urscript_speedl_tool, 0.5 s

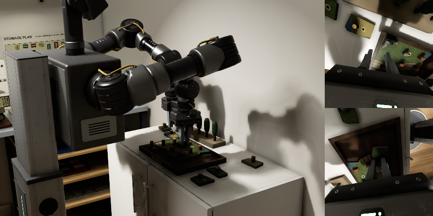R 69 593 1577, -6 100 -4, -88 -7 -47, 14. L 35 599 1790, 1 100 0, 60 -1 -80, 36. Base. Camera 1481, -1 28 96, 100 3 0

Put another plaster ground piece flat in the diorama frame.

speedl(in_tool([-0.164, 0.084, 0.032, -0.03, -0.01, -0.04]), a=5) # right
rq_move(255) # right
speedl(in_tool([0.089, -0.147, 0.038, 0.00, -0.01, -0.11]), a=5) # left
rq_move(172) # left
set_base([0.000, 0.000, 0.000])
